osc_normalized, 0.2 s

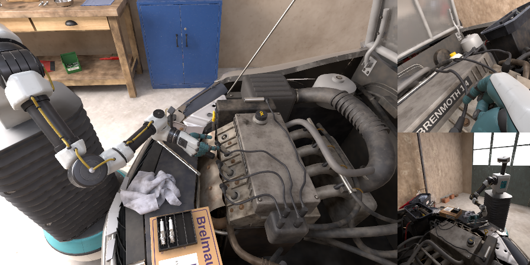R 445 -555 800, 81 -49 -33, -45 -87 17, 40, tips 15 9 124, 15 84 125, 6 44 74, -10 40 66, -21 39 60. Camera -25 -915 1454, 52 48 -71, 68 -74 0

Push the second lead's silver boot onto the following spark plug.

[0.000, 0.003, 0.171, 0.000, 0.000, 0.000, 0.18, 0.000, 0.000, 0.000, 0.000, 0.000, 0.000, 0.000, 0.000, 0.000, 0.000, 0.000, 0.000, 0.000, 0.000, 0.000]
